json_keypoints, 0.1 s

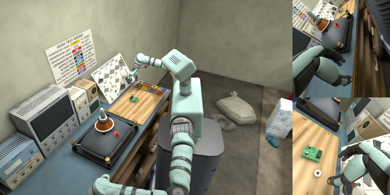R 459 -481 920, -5 12 -99, 63 77 6, 54, tips 13 6 104, 20 72 106, 5 73 105. L 378 464 953, -1 0 -100, -37 93 0, 36, tips 13 -15 104, 20 -63 106, 6 -64 105. Base. Camera 133 874 1868, 12 -77 -63, -99 -16 0
{"right": {"points": [465.3, -495.1, 1038.8, 436.1, -509.8, 917.6, 482.8, -452.7, 921.9], "thumb": [12.7, 6.1, 104.5], "index": [19.9, 72.3, 105.5], "middle": [5.3, 72.7, 105.3]}, "left": {"points": [378.8, 464.3, 1073.4, 367.4, 490.1, 953.4, 388.4, 438.1, 953.4], "thumb": [12.9, -14.8, 104.4], "index": [20.0, -63.2, 105.6], "middle": [5.5, -63.8, 105.4]}, "base": [0.0, 0.0, 0.000]}

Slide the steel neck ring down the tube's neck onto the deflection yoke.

{"right": {"points": [456.9, -537.6, 1020.0, 432.1, -561.3, 899.1, 474.7, -500.6, 901.3], "thumb": [12.6, 6.3, 104.5], "index": [19.9, 72.4, 105.5], "middle": [5.4, 72.5, 105.2]}, "left": {"points": [379.0, 464.5, 1073.2, 367.6, 490.3, 953.3, 388.6, 438.3, 953.2], "thumb": [13.1, -14.5, 104.4], "index": [20.0, -63.3, 105.6], "middle": [5.5, -63.9, 105.4]}}
